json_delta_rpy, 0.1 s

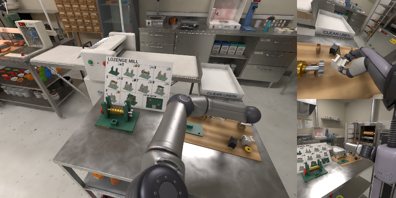R -235 -656 68, 36 -31 -88, -65 -76 0, 21, tips 13 23 104, 20 57 105, 4 56 105, -8 34 51. Base. Head -78 40. Camera 66 -86 602, 16 -75 -64, -98 -21 0

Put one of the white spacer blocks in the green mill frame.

{"arm": {"position": {"x": -0.1, "y": 0.0, "z": 1.1}, "grip": 0.08, "thumb": {"thumb_x": -0.6, "thumb_y": -3.2, "thumb_z": 2.1}, "index": {"index_x": 0.3, "index_y": 2.3, "index_z": 1.5}, "middle": {"middle_x": -0.2, "middle_y": 1.9, "middle_z": 1.5}}}
